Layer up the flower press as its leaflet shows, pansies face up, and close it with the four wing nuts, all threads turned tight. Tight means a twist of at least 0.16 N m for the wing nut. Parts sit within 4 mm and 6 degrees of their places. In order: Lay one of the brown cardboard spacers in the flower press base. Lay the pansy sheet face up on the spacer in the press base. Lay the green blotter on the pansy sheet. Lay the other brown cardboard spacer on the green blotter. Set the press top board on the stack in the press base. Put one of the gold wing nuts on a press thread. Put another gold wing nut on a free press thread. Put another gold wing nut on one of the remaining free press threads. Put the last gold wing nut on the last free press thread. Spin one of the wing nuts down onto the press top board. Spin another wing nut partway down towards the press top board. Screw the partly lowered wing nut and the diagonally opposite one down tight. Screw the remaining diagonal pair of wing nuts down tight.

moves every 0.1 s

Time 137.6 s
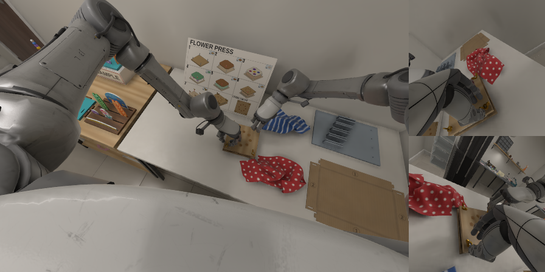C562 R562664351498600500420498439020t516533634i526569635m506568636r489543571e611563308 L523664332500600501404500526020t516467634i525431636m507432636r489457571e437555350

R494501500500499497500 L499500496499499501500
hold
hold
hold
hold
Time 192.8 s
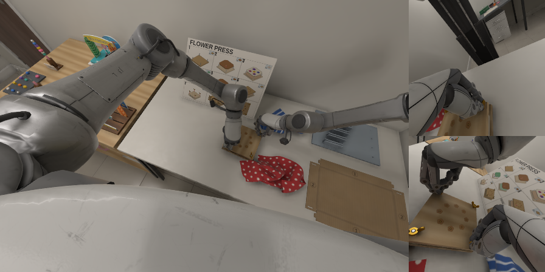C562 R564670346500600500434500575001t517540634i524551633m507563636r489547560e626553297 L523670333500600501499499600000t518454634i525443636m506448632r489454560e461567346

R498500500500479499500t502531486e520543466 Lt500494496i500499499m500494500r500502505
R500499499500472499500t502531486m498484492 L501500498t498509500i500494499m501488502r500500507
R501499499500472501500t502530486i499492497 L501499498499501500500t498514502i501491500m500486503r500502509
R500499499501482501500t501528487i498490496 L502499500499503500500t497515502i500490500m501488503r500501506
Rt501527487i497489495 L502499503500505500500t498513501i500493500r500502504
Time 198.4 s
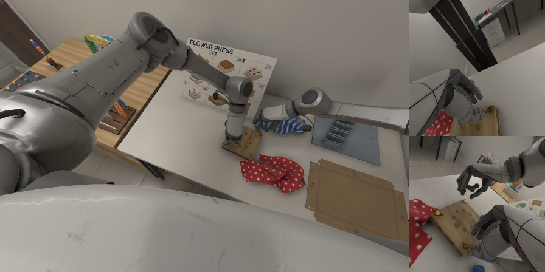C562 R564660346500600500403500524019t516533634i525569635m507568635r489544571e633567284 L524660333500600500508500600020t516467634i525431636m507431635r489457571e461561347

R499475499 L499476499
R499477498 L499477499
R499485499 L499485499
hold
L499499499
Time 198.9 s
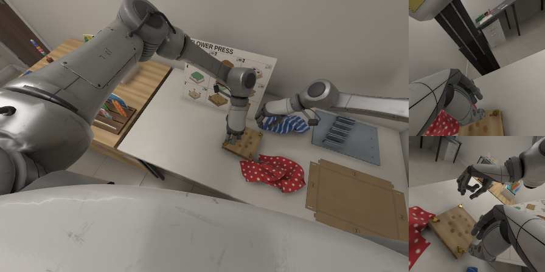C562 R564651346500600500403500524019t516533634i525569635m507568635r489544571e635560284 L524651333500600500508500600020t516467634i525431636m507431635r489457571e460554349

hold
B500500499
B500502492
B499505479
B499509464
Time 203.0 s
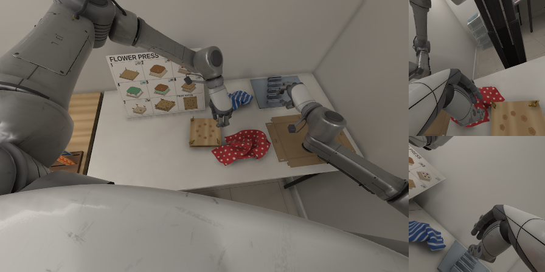C562 R579631369497581558480442579019t516533634i525569635m507568635r489544571e633602245 L510641347500600500449500586020t516467634i525431636m507431635r489457571e432546351

R478496506480513495500 L478503516500486499500
R464509496474502489500 L478504516500486500500
R457518487471491484500e493460566 L478506516500486500500
R458522480471482482500e489460561 L478509516500487500500
R461522476473477481500e485464555 L477511515500487500500
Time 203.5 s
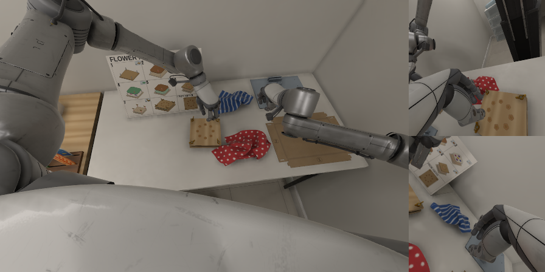C562 R561641363517597517463490592019t516533634i525569635m507568635r489544571e633584274 L499646355500600499429500570020t516467634i525431636m507431635r489457571e419548349

R465522474475472483500e482468549 L478511514501487500500
R468522473477469485500e479471545 L480512513501487500500
R470521473478466488500 L481513513501488500500
R471521474480464492500 L482515512500488500500
R471520475482462497500 L483515511500489500500
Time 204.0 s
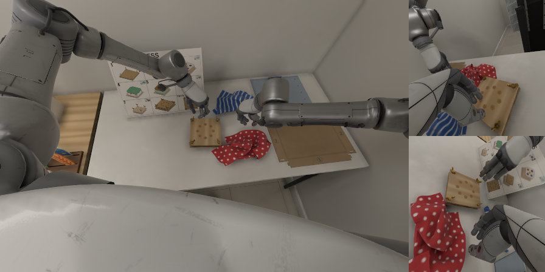C562 R547651349536593497424531557019t516533634i525569635m507568635r489544571e622569297 L490652362500600500416500554020t516467634i525431636m507431635r489457571e409552345

R470519476483461501500 L485516509500490500500
R467518478485462507500 L489514507501491500500
R463517480488463512500 L492514505501492500500
R461514484492466517500 L494513504501493500500
R460512488495471519500 L495512503500493500500
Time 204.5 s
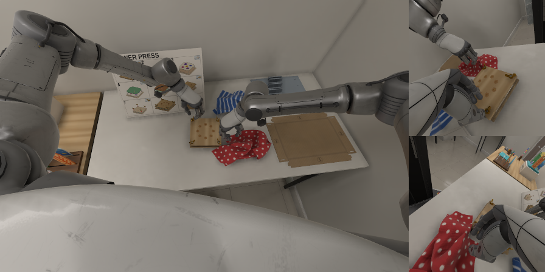C562 R527662338523597498404523482019t516533634i525569635m507568635r489544571e609567308 L484661367500600500408500539020t516467634i525431636m507431635r489457571e405558343

R465509492497478519500 L497509501500495500500
R472506496499485516500 L499506499501497500500
R480504498501491512500 L501504499501498500500
R486503498501494509500 L501504499500498500500
R492501499501497506500
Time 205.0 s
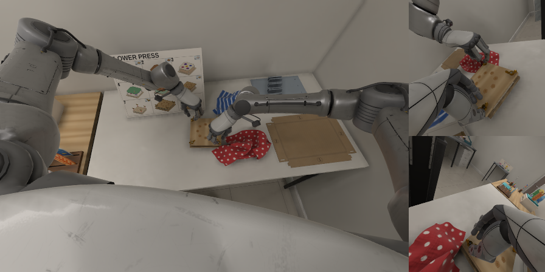C562 R514665336501600500408501461019t516533634i525569635m507568635r489544571e603576309 L483664367500600500406500533020t516467634i525431636m507431635r489457571e404561342

hold
R500499499500500500500 L500499499
R501499499
hold
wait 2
L502499499
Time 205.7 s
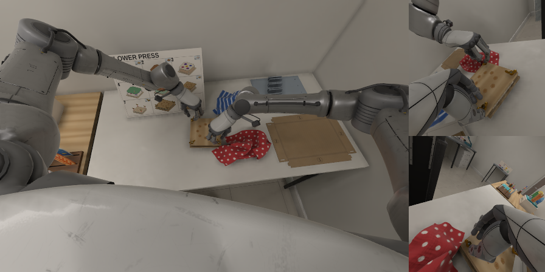C562 R514665336500600500408500460019t516533634i525569635m507568635r489544571e603577309 L483664367500600500406500533020t516467634i525431636m507431635r489457571e404562342

R502499499
hold
hold
R500499498
hold
R500504498 L500503499
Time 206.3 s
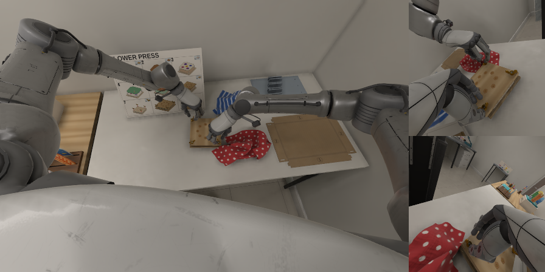C562 R514665336500600500408500460019t516533634i525569635m507568635r489544571e603577309 L484665368500600500406500533020t516467634i525431636m507431635r489457571e404562342

R501512498 L500511498
R501513498500501500500t500502500i500498500m500496500 L500513498500499500500t501497500i500504500m500504500
R500507499t501504501i500496501m500495500 L501507499t501495500i500506500m500505500
R500502499501501500500m500495500 L501501499501501500500i500506500m500505500
Rt501504500i500495500m500495500 Lt501496500i500506500m500505500
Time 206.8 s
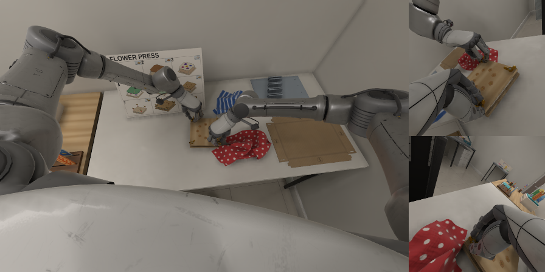C562 R514670336500600500408500462012t516536635i525565636m507563636r489544571e603580308 L484669367500600500406500534010t516463634i525437636m507437635r489457571e405565341

R500499498500502500500t501505500i500493500m500495500 L500499498500502500500t501496500i500506500m500505500
R500499499500504501500t501506500i500493500m500494500 L500499499500503500500t501496500i500507499m500505499
R500499499500506501500t500500499i500494500m500494500 L501499499500515500500t501496500i500502499m500506500
R500499498500508500500t501507498i499496499m500497499 L501499499500535501500t500495499i499505498m500503499
R501500499500510500500t501510497i499496498m499497498r500500499e505498498 L500500499500550501500t502484494i498510496m499506496r500499498
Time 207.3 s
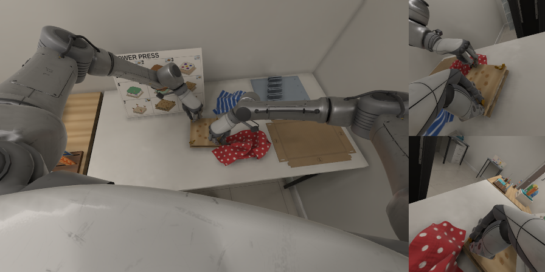C562 R514670336500600500404500471004t516538635i525557636m507558636r489544571e605580307 L484669367500600500423500564003t517460635i526440636m507442635r489457571e411566343

R502500499500513500500t502513497i499496498m499496497r500500497 L500500499500557501500t503473488i496517493m499510493r500500497
R501500499501515500500t501510498i500497499 L501500499500560501500t503472486i496519492m499512493r500500497e565504511
R501500499501516500500t500506498m500493497 L500500498500562501500t502477489m499512494r500500497
R501501499500516500500t500504499i499497499m500495498 L500500498500562501500t502477489i495517493r500500497
R501501498500516500500t500505498i499495498m500494497r500500499 L499499499500561501500t502476488i493514494r500500497
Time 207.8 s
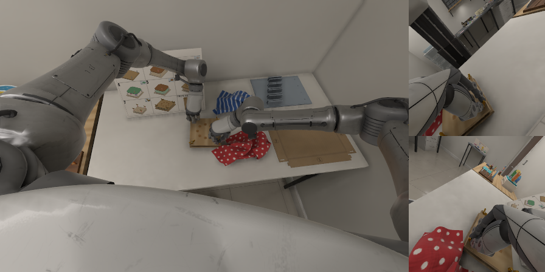C562 R514670337500600500400500496000t518546633i526557635m507559636r489544568e609581303 L484669367501600500510499599000t518454633i529444635m504444634r489456567e439567349

R501501498500517500500t500507498m499493497 L499500500500561501500t503476488r500500497
R501501499500517500500t500508497i499495498r500501498 L500500499500562502500t503475488i495516493r500499497
R501501498501515500500t500509497m499492496 L500499499501560502500t502476488m502509494r500499497e535478500
R501501498501512500500t501510496i498494498 L499499499500557501500t502476488r500499497e523480500
R500501498501508500500t501511496m500491496r500500499 L499499499500543501500t501488495i498509497m500505498r500500499
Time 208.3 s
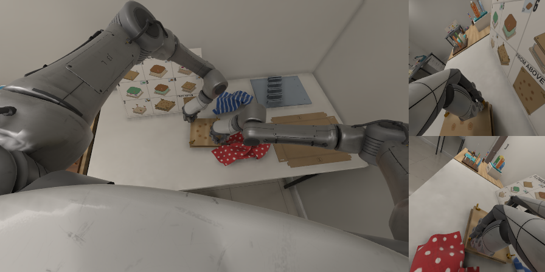C562 R514670336500600500403500523000t518546633i526557635m506559636r489545566e612592293 L483669367501600500593499537000t518454633i526442636m507445633r489455562e456557349

R500501499500504500500t501512495i498493497m500491495 L499498499500521501500t500499500i501500500m498501500r500501502
Rt501514495i498492497m499490495r500500499 L499495499500504501500t500501500i501499500m497500500
Rt501515494r500500499 L499490499500496501500m499499500
Rt501516494i498492497m499489495r500500499 L500488499500486500500t500501500i500499500m499498500
Rt501518492i498491496r500500499 L500490499500473500500t500502500i500498500
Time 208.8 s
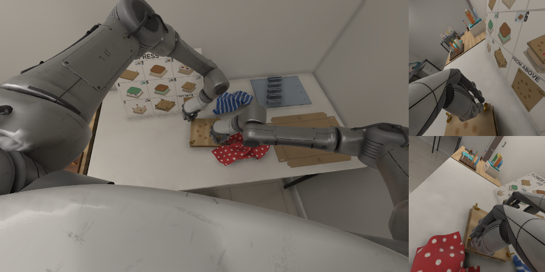C562 R514670336500600500403500526000t518546633i525556635m507558636r489545564e613593292 L483666367500600501596500528000t518455633i527441636m504445634r489456564e457554350

Rt501519492i498490496m499488494r500501499 L499494500500459500500t499507501i499493500m500493501r500500503
Rt502520492r500501499 L499498499499448499500t498511501i499490500m501489501r500500505
Rt502521491m498487493r500501499 L499500499500441499500i499492499m502490501r500500506
Rt502522490i497489495r500500499 L499500500500439499500i500496500
Rt502523489r500500499 L499499500500439499500i500499500m502497501
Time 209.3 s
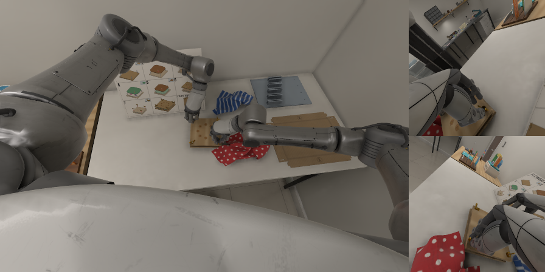C562 R514670336500600500403500526000t518546633i525556635m505558636r489546563e613593292 L484665367499600500524500597018t516466634i526431635m506433635r489456570e443563349

Rt502524488i497488494m500486492r500500499 L499499500500439499500r500500501
Rt502525488r500500499 L499500499500439499500m501499500r500500501
Rt502526487i497487494r500501499 L499500499500439499500
Rt502526487m500485492r500501499 L499499499500439499500
Rt502527486m499485491r500501499 L499499499501439498500e444495484
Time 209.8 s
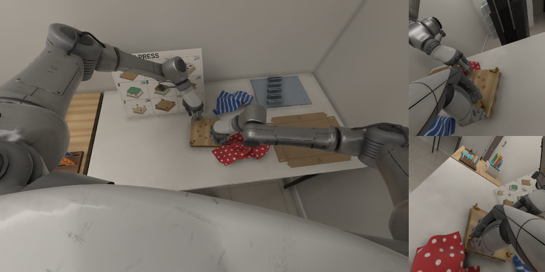C562 R515670337500600500403500526000t518546633i526554634m510558636r489547561e613593292 L484665368499600500424499564019t516467634i526431636m507431635r489456571e415566345

Rt502527486r500500499 L499499499501439498500
Rt503527487i496488495 L499498499501439499500
Rt503527487 L500499498501443499500
Rt503527487 L501500498501451499500
Rt503527486 L500500498501466499500
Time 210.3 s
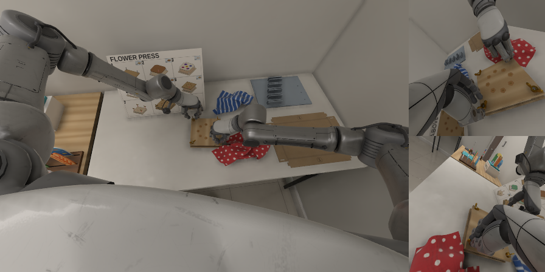C562 R515670337501600500403501526000t518545633i525553635m510558636r489547560e613593292 L483665368499600499403499478019t516467634i526431636m507431635r489456571e400557341

Rt503527486 L501499499501484499500
Rt503527486
Rt503527487 L500500498
Rt503527486 L500499498
Rt503527486
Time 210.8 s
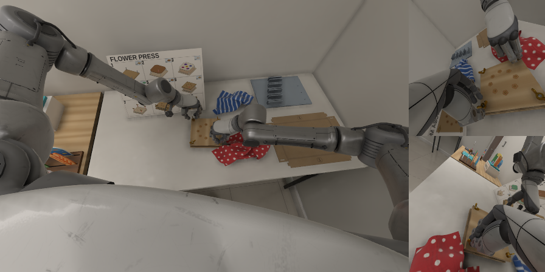C562 R515670337500600500403500526000t518545633i525553634m510558636r489547560e613593292 L483665368500600500407500464019t516467634i526431636m507431635r489456571e400555341

Rt503527486
Rt503527486 L502499499
Rt503527487
Rt503527487
Rt503527487
Rt503527486
R500501498500498500500t503527486
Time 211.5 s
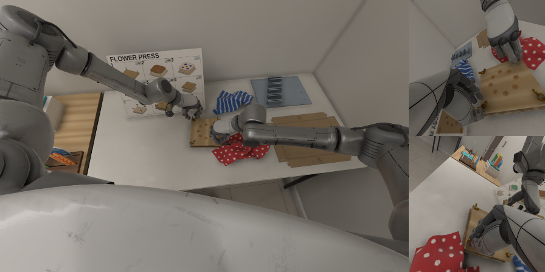C562 R515670337500600500403500526000t518545633i525553634m510558636r489547560e613593292 L484665368500600500407500464019t516467634i526431636m507431635r489456571e400555341

R500501497500489500500t503527486 L501505499500497500500
R500501498500481501500t503527486 L502512499500495500500i500502500m500501500
R500501498500486501500t503527487 L501510498t500497501i500506500m500505500
R501501499500494500500t503528487 L501504499
Rt503528487 Lt501496500i500506500m500505500
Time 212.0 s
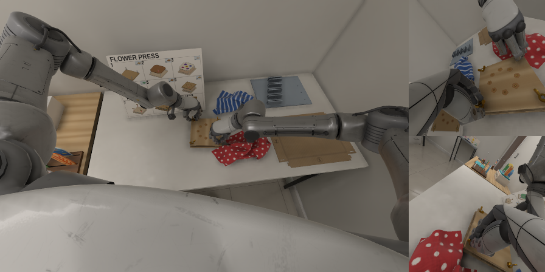C562 R515670336500600500400500507000t518545633i525553634m510558636r489547560e611585299 L484669368500600500408500460013t516465635i526436636m507435635r489456571e401558341

Rt503527487 L501499498501501500500t501494500i500506500m500505500
Rt503527486 L500499499500503500500i500506500m500505500
Rt503527486 L500499499500507500500t501496500i500507499m500505500
Rt503527486 L500499500500521500500t500499500i500501499m500503500
Rt503527486 L500499499500536501500t501488496i498507497m499504497r500500499
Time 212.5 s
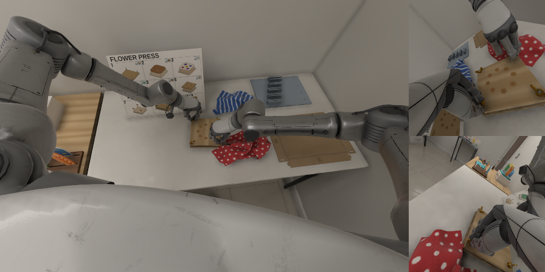C562 R514670337500600500400500507000t518545633i525553635m510558636r489547560e611584300 L484669368500600500403500474003t517461635i527441636m507442636r489456571e400561340

Rt503527486 L500500499500549501500t503477491i496512495m499508495r500500497
Rt503527486 L501500499500557500500t504470486i495519493m499512493
Rt503527487 L500500499499561500500t502476488i496517493r500500497
Rt503527487 L501500499499561500500t502476488i497518492r500500497
Rt503527487 L501500499500561500500t502476488r500500497
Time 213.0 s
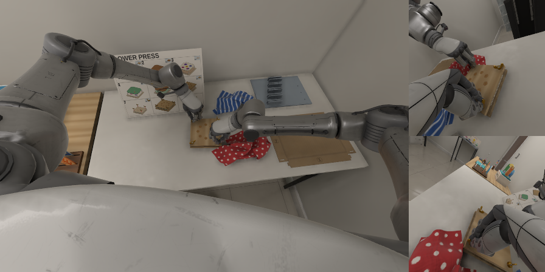C562 R515670337500600500400500507000t518545633i525553634m510558636r489547560e611584300 L484669367500600500419500559000t518453632i525441636m507445633r489456568e414570343

Rt503527487 L501500499500561501500t502475488r500500497
Rt503527487 L500500499500562501500t503475488i495516493m498510495r500499497
Rt503527487 L500500500500561501500t503475488r500499497
Rt503527487 L500499500500561501500t503475488r500499497
Rt503527487 L500499499500562501500t503476488i495517493e549487503
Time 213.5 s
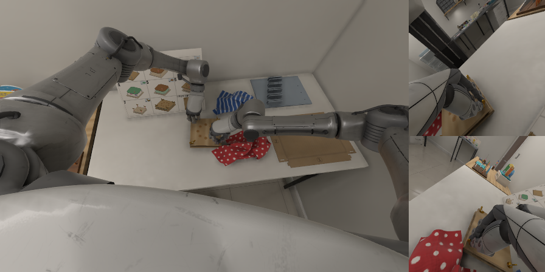C562 R514670337500600500400500507000t518545633i525553634m510558636r489547560e611584300 L484669367501600500517499599000t518453633i527442636m504445633r489455563e442569348

Rt503527486 L500499499500562501500t503475488r500499498
Rt503527486 L499499499501560502500t503475488
Rt503527487 L499499499501555502500t502475487i496518492r500498499
R500501498t503527487 L499499500500546501500t502481491i497513494m501507496r500499500
Rt503527487 L500498500499526501500t501493497i499504498m501502499r500500501
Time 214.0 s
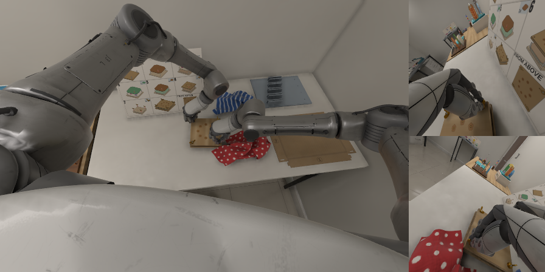C562 R514669337500600500400500507000t518545633i525553635m510558636r489547560e610584300 L484669367501600501594499534000t518454633i525442636m504446633r489454560e456557349

Rt503527487 L499497499t500500499i500499500m500499500
Rt503528487 L499493499500498501500t500501500r500501500
Rt503528487 L500488499500492500500i500499500m499499500
Rt503528486 L500488499500480500500t500501500i500499500m499498500
Rt503527486 L500492499500466500500t499504501i500496500m500495501r500501502
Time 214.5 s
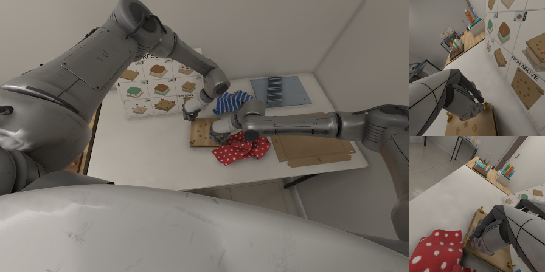C562 R514669336500600500400500507000t518545633i525553635m510558636r489547560e611584300 L484665367500600500596500528000t518455633i525440636m504445633r489454561e455555350

Rt503527486 L499497499500453500500t499508501i500493500m501491501r500501506
Rt503527486 L499499500500444500500t498511501i500492499m502489501r500502507e478521497
Rt503527486 L499500499500440499500m502492501r500501506
Rt503527486 L499499499500439499500m502495501r500501505
Rt503527487 L499500499500439499500
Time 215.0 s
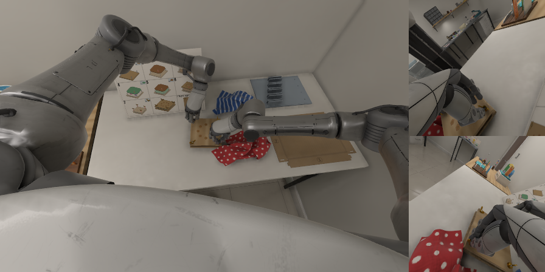C562 R514670336500600500400500507000t518545633i525553634m510558636r489547560e611584300 L484664367500600500535500594017t516466634i525432635m506433635r489457568e441564349

Rt503528487 L499500500500439499500t500501500r500500502
Rt503528487 L499500500500438499500
Rt503528487 L499499499500438499500
Rt503528486 L499499499501439499500e443496485
Rt503528486 L499499499501439499500
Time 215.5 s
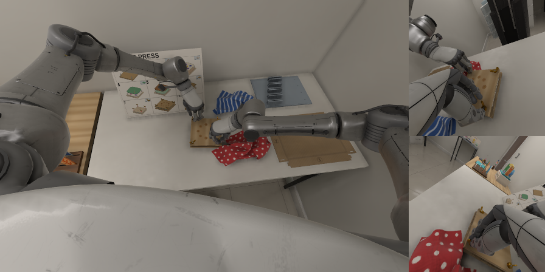C562 R515670336501600500400501507000t518545634i525553634m510558636r489547560e611584300 L484665367499600500423499564019t516467634i525431635m507432635r489457571e413565344

Rt503528486 L499499499501439498500
Rt503528486 L500499499501440498500
Rt503528486 L500500498501447498500
Rt503528486 L500501498501458499500
Rt503528486 L500500498501475499500
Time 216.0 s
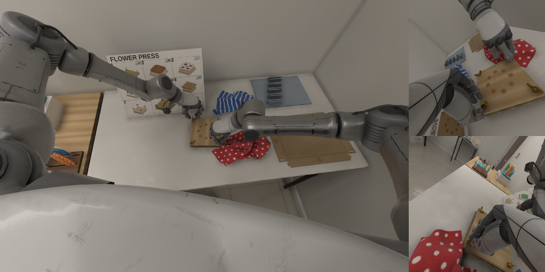C562 R515670337501600500400501507000t518545634i525553634m510558636r489547560e611584300 L484665368500600500402500478019t516467634i525431635m507432635r489457571e400556341

Rt503528486
Rt503528486
Rt503528486 L500500499500500500500
Rt503528486
Rt503528486 L501500499500499500500
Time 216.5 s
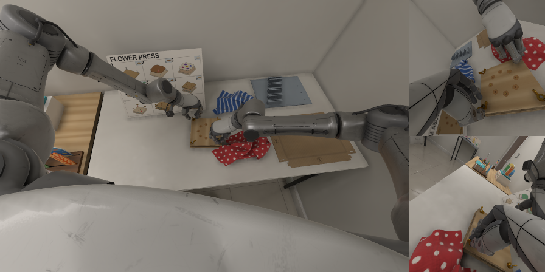C562 R515670337501600500400501507000t518545634i525553634m510558636r489547560e611584300 L484665368500600500407500464019t516467634i525431635m507432635r489457571e401555341

Rt503528486 L501506498500495500500
Rt503528486 L501512498500491500500m500501500
Rt503528486 L500510499500493500500t501496500i500504500m500505500
Rt503528486
Rt503528486 L501500499m500505500
